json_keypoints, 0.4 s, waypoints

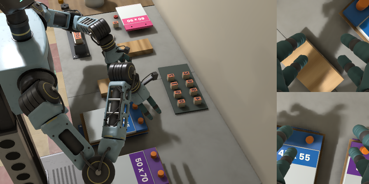R 423 -204 201, 42 8 -90, 19 -98 0, 81, tips 19 -48 131, 19 48 131, -19 48 131, -19 -48 131. L 398 42 138, 33 -32 -88, -69 -72 0, 46, tips 18 31 131, 19 -31 131, -19 -31 131, -19 31 132. Base. Camera 162 -948 1101, 20 66 -73, 96 -29 0
{"right": {"points": [371.9, -213.5, 309.5, 413.0, -154.3, 201.2, 432.5, -252.9, 201.4], "thumb": [18.7, -48.3, 131.1], "index": [18.6, 48.5, 131.3], "middle": [-18.6, 48.2, 131.4], "ring": [-18.6, -48.4, 131.1]}, "left": {"points": [358.0, 80.7, 243.8, 375.2, 18.0, 137.7, 421.0, 65.4, 137.5], "thumb": [18.3, 31.4, 131.2], "index": [18.6, -30.8, 131.0], "middle": [-18.6, -30.9, 131.3], "ring": [-18.6, 30.9, 131.6]}, "base": [0.0, 0.0, 0.000]}

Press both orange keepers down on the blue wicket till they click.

{"done": true}
